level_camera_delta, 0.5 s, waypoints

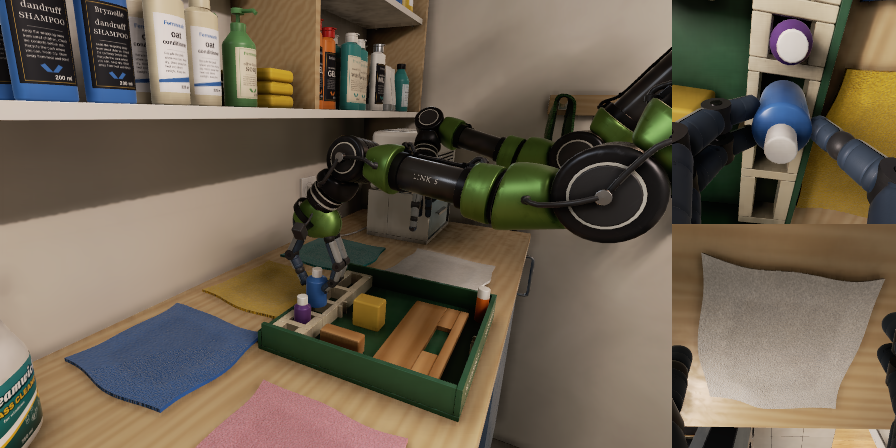R 217 257 980, 0 100 0, 37 0 93, 126, tips 0 -75 146, 12 74 147, -12 74 147. L -29 300 678, 0 100 0, -91 0 42, 31, tips 0 24 145, 12 -24 147, -12 -24 147. Base. Camera 386, 1 27 96, 100 -2 0

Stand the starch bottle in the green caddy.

R500500500 L502506499499500500485t500490497i500508498m500508498
